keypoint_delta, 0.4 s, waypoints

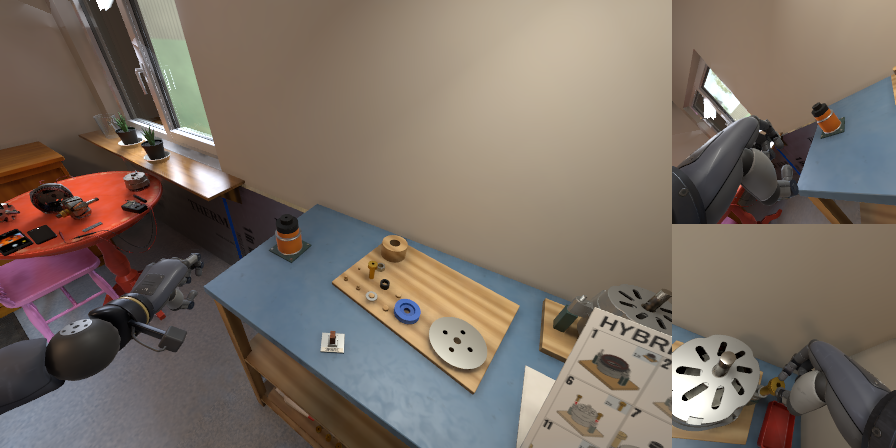R 702 425 276, 1 100 3, 73 -2 68, 2, tips 11 34 123, 16 59 125, 6 44 64, -11 43 57, -21 42 52. L -291 441 375, 7 82 57, -9 57 -81, 16, tips 17 -25 106, 17 -68 108, 6 -44 74, -10 -40 66, -22 -39 60. Base. Camera 618, 0 60 80, 100 0 0

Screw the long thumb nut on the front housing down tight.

R503516502495499507498501480t506518494i503481492m500500499r500500500l500500499 L503500502499503497500498504t500500501m500500499r500500500l500500500 B500500500
